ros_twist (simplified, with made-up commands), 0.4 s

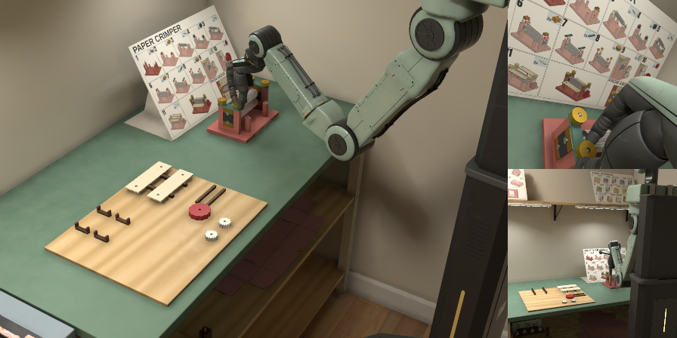R 701 -101 126, 0 1 -100, 89 -46 -1, 9, tips 20 37 148, 21 76 150, 8 54 76, -13 52 67. Base. Camera -439 1326 1099, 50 -67 -55, -79 -61 3

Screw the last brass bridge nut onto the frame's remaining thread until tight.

twist: {linear: {x: -0.011, y: -0.006, z: -0.001}, angular: {x: -0.01, y: -0.01, z: -1.28}}
gripper: {position: 0.000}
thumb: {thumb_x: 0.000, thumb_y: -0.012, thumb_z: 0.004}
index: {index_x: -0.001, index_y: 0.012, index_z: 0.005}
middle: {middle_x: 0.000, middle_y: 0.000, middle_z: 0.000}
ring: {ring_x: 0.000, ring_y: 0.000, ring_z: 0.000}
cmd_vel: {linear: {x: 0.000, y: 0.000}, angular: {z: 0.000}}
